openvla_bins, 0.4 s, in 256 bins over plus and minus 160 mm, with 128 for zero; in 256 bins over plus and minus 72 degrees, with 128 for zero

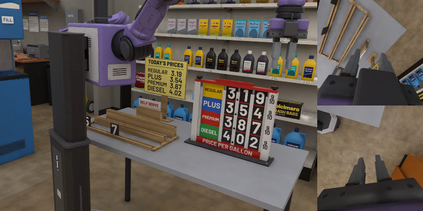R 345 -115 789, -4 97 26, 98 8 -16, 26. L -225 -302 1695, -4 96 26, 19 -25 95, 47. Base. Camera 558, 4 -96 -26

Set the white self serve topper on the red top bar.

91 115 162 129 99 121 71 128 128 128 128 128 128 128 128 128 128
